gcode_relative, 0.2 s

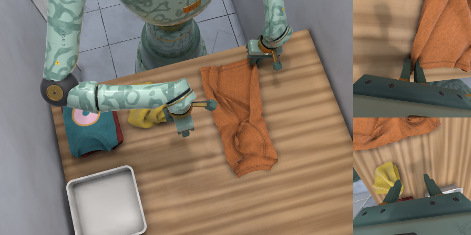R 403 -191 198, 12 0 -99, 96 -27 11, 60. L 305 176 15, -2 -17 -99, -45 -88 16, 10. Base. Camera 630 -334 1302, -22 12 -97, 52 86 -1

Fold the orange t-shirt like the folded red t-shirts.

T2 G91 G1 X1.3 Y2.0 Z-1.8 A0.0 B0.0 C0.0 S7.2
